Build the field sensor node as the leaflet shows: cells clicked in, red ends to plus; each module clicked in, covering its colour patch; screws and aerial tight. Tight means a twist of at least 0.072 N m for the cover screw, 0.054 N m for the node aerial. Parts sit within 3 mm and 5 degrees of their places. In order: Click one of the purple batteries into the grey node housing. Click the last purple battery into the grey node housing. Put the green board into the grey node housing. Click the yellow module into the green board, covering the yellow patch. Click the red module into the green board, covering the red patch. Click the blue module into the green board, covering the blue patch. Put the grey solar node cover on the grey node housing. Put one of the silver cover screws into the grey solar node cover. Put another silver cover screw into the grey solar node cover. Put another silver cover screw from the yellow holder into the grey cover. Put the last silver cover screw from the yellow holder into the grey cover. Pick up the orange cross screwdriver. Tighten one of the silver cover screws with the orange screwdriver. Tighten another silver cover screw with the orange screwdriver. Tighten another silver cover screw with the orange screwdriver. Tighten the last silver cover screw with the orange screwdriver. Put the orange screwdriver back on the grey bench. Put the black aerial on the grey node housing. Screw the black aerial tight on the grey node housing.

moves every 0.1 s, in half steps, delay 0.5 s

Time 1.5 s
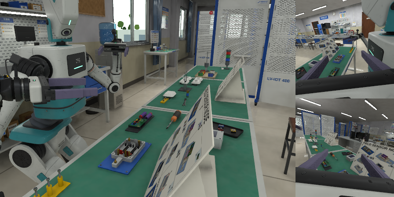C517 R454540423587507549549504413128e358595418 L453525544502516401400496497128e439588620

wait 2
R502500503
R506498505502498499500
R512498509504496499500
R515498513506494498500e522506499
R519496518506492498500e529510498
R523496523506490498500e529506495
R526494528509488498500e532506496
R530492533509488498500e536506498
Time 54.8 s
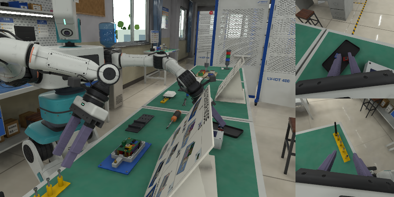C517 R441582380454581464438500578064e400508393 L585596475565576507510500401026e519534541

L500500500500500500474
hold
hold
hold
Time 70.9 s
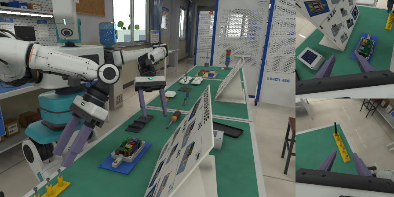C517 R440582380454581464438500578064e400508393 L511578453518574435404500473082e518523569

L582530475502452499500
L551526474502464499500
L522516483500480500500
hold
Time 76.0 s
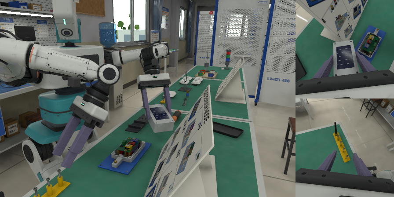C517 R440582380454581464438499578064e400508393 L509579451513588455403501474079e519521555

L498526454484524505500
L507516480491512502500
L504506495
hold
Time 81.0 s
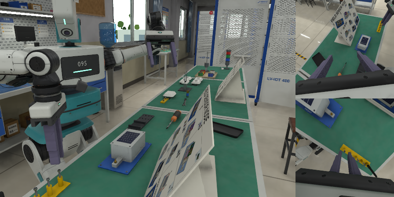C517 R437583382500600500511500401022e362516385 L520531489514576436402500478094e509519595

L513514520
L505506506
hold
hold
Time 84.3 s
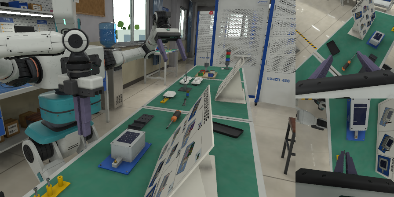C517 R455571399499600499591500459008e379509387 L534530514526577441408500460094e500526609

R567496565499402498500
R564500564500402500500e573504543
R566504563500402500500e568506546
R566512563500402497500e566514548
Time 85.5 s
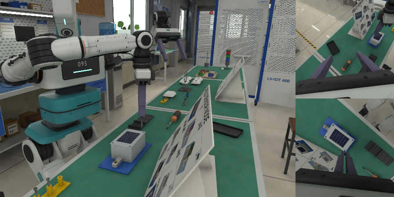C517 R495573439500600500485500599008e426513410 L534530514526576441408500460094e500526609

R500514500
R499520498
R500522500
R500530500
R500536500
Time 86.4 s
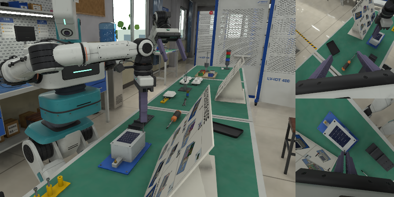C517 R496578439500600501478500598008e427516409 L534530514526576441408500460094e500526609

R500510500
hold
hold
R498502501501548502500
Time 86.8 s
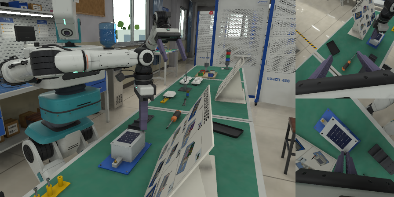C517 R496587439500600501478499598008e427520409 L534530514526576441408500460094e500526609

R498502501501598502500
R498502501503612500500e500486503
R498502501503612500500
R498502501503614500500
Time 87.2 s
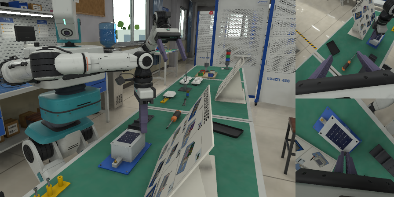C517 R496589439501600500478501598008e427521408 L534530514526576441408500460094e500526609

R498502501501614502500
R498502501501614502500
R498502501502614499500
R498502501502612499500e501484504
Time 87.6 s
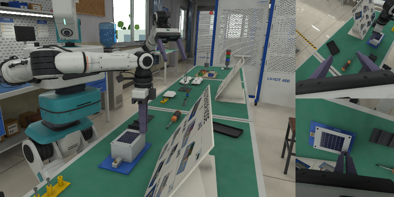C517 R496589439501600500536500593008e427520409 L534530514526576441408500460094e500526609

R498502501503612500500
R498502501501614502500
R498502501501614502500
R498502501500614500500
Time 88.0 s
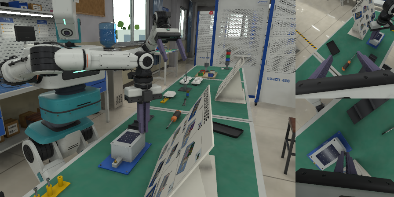C517 R496589439500600500595500532008e427518409 L534530514526576441408500460094e500526609

R498502501500614500500e499480508
R500502503500612500500
R500502503500612500500
R500502503503614500500
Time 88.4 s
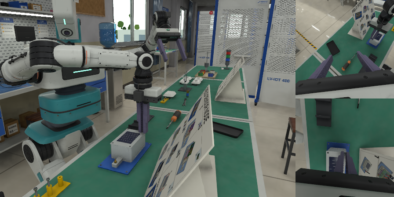C517 R496589439500600500585500448008e427514410 L534530514526576441408500460094e500526609

R498502501502614499500
R498502501500614500500e500478513
R498502501501614502500
R498502501501614502500
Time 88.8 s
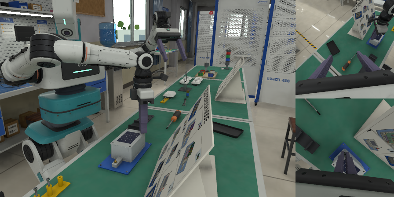C517 R496589439500600499514499401008e427511412 L534530514526577441408500460094e500526609

R498502501501612502500
R498502501500612500500
R498502501500614500500e501474522
R498502501501614502500
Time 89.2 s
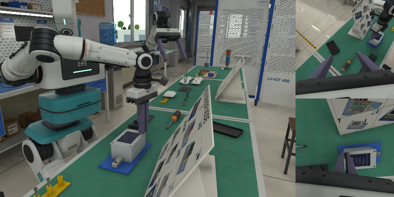C517 R496589439501600500433500426008e426507414 L534530514526576441408500460094e500526609

R498502501501612502500
R498502501501598502500
R498502501501584502500
R497502502501572502500e504472535
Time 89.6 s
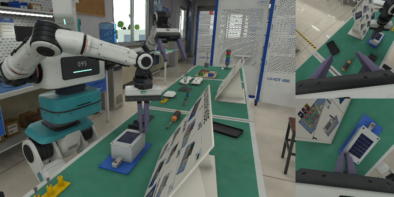C517 R496589439501600500400501504008e426502417 L534530514526577441408500460094e500526609

R497502502500542500500
hold
hold
hold
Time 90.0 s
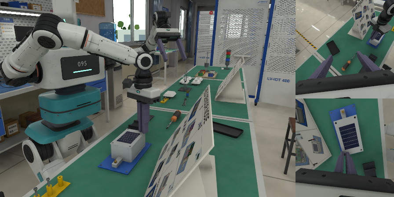C517 R496589439501600500436501576008e427498421 L534530514526576441408500460094e500526609

R497502502501498502514
R497502502501498502510
hold
hold
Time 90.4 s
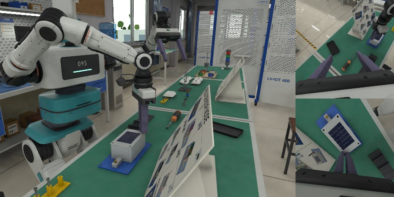C517 R496589439501600500465501594008e427494426 L534530514526576441408500460094e500526609

hold
hold
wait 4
R499478498500492500500
R493458490500480500500
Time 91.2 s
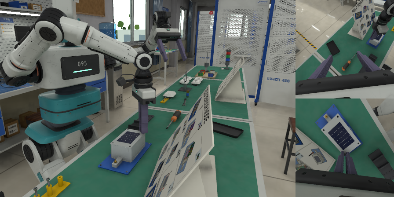C517 R496589439501600500465500594016e427494426 L534530514526576441408500460094e500526609

R471452465500452500500
R444458440500422500504
R430466425500408500500
R425476421498404501500e420512418
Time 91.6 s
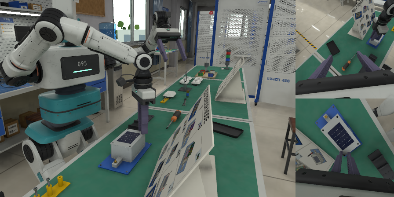C517 R496589439500600500464500593018e427494426 L534530514526576441408500460094e500526609

R423484418498402501500
R421490417498402501500
R423494418498402501500
R423496418498402501500
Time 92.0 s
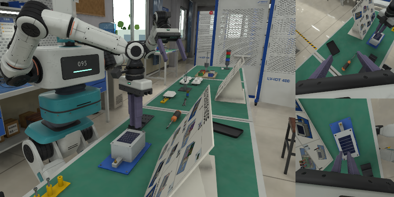C517 R487579430501600500427500568019e418490418 L534530514526576441408500460094e500526609

R423500415500402503500
R423502415498402504500
R423506418497402502500e422534474
R424510420498402501500e423534481
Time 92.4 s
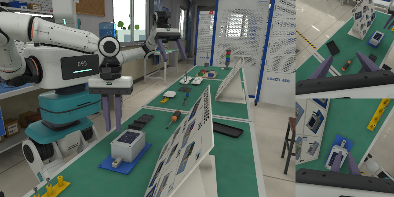C517 R470575411501600500400501500022e399494401 L534530514526576441408500460094e500526609

R424518420498404501500e428540485
R429526423498408501500e436542488
R448530444498424501500e457534493
R469532466500446503500e476522495
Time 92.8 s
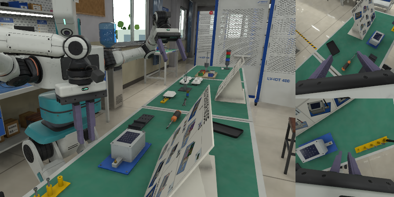C517 R453575393500600500427500431022e380502391 L534530514526576441408500460094e500526609

R486520485498472501500
R496506495
hold
R502500499500500500500
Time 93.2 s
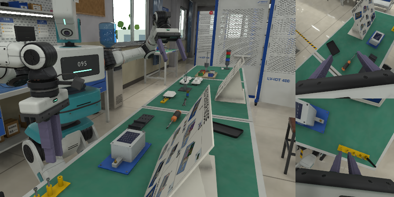C517 R436580376501600500490500401022e363511387 L534530514526576441408500460094e500526609

hold
R501500502
R501502502
R500514500
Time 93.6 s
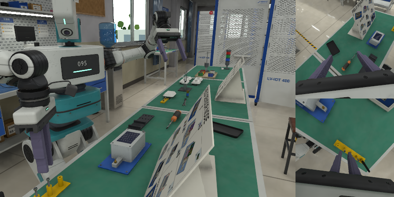C517 R434583373500600499508499400022e359514386 L534530514526576441408500460094e500526609

R500528500
R500530500
R500526500
R500524500
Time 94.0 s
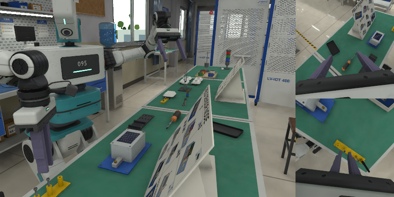C517 R434583373500600500508500400022e359514386 L534530514526576441408500460094e500526609

R500520500
R500512500
hold
hold
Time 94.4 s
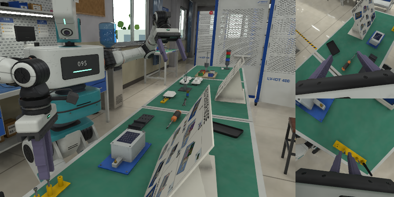C517 R434589373500600500508500400022e360515386 L534530514526576441408500460094e500526609

R500498500500500500478
hold
hold
R500500500
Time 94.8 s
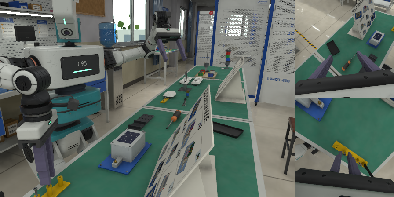C517 R434593373500600500508500400022e360517385 L534530514526576441408500460094e500526609

hold
hold
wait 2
R500480500
R501458502501498502500
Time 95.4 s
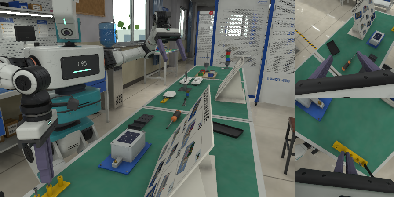C517 R434592373500600500508500400008e360517385 L534530514526576441408500460094e500526609

R502444503500490500500
R506440511500476500500
R521442534500444500500e518472507
R538452557500412503500e535468506
R546464570500398503500e544474504
R548472576500396500500e546480505
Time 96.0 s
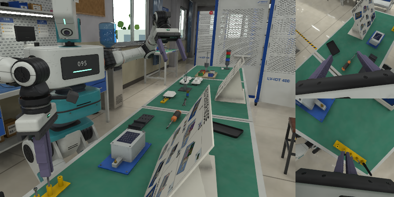C517 R434586373500600500510500400008e360516386 L534530514526576441408500460094e500526609

R549478578502396499500e549484505
R551482580500396500500e556484508
R552484578500398500500e560486510
R552486578502398499500e561490511
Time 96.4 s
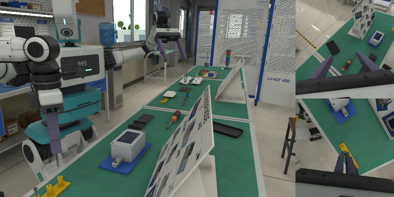C517 R440574382500600499557500418008e364510387 L534530514526577441408500460094e500526609

R551490580503396500500e565494513
R551492580500396500500e569494518
R552494578500396500500e570496522
R552496578500396500500e572500525
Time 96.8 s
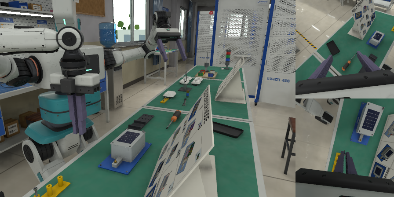C517 R451569400500600499599500485008e375506388 L534530514526577441408500460094e500526609

R552500578502396499500e571506527
R551504580502396499500e571510531
R551512580500396500500e572514535
R549520574500402500500e568518536
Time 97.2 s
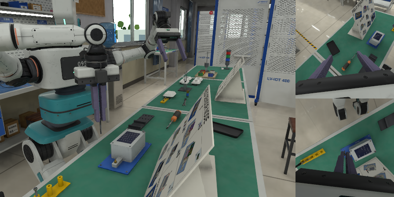C517 R463567417500600500580500561008e390504392 L534530514526577441408500460094e500526609

R534530552502422499500e545522523
R519534528500448497500
R507522512500474497500
R501508502
